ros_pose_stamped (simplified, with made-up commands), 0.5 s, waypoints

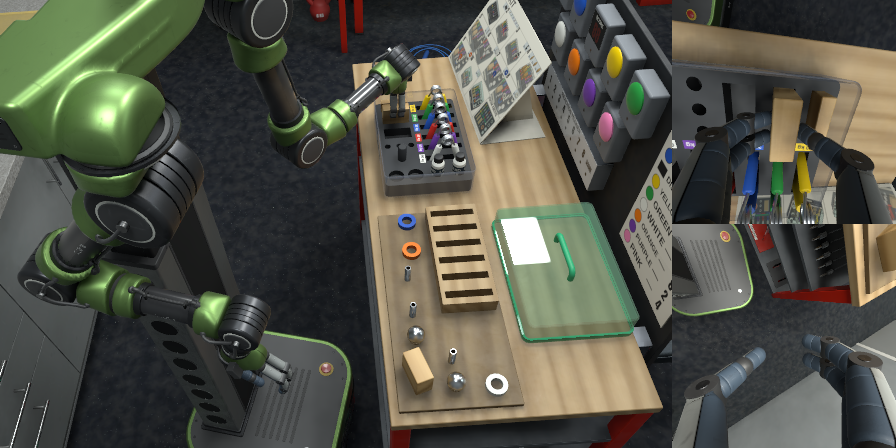R 170 -224 957, 35 -2 -94, 94 -4 35, 40, tips 0 -29 145, 12 28 146, -12 28 146. L 286 650 945, -1 9 -100, -27 96 9, 23, tips 0 20 145, 12 -20 146, -12 -20 146. Base. Camera 468 -673 2077, -18 60 -78, 98 21 -6
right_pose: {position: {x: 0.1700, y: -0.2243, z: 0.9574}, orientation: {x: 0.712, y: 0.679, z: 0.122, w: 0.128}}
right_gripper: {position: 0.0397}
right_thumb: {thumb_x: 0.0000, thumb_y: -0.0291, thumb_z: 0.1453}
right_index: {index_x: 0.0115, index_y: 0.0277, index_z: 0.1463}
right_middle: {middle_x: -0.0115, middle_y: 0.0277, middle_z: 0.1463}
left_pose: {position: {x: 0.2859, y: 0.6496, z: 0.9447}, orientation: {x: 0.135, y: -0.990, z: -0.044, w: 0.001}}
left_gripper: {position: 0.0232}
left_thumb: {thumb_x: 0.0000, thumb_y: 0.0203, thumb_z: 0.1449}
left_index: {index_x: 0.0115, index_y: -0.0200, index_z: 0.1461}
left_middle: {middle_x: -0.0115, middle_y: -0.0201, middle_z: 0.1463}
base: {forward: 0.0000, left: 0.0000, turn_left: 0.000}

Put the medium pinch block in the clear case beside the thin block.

right_gripper: {position: 0.0398}
right_thumb: {thumb_x: 0.0000, thumb_y: -0.0289, thumb_z: 0.1449}
right_index: {index_x: 0.0115, index_y: 0.0280, index_z: 0.1464}
right_middle: {middle_x: -0.0115, middle_y: 0.0280, middle_z: 0.1464}
left_pose: {position: {x: 0.2859, y: 0.6496, z: 0.9320}, orientation: {x: 0.134, y: -0.990, z: -0.044, w: 0.001}}
left_gripper: {position: 0.0086}
left_thumb: {thumb_x: 0.0000, thumb_y: 0.0098, thumb_z: 0.1416}
left_index: {index_x: 0.0115, index_y: -0.0095, index_z: 0.1425}
left_middle: {middle_x: -0.0115, middle_y: -0.0097, middle_z: 0.1434}
base: {forward: 0.0001, left: 0.0000, turn_left: 0.000}
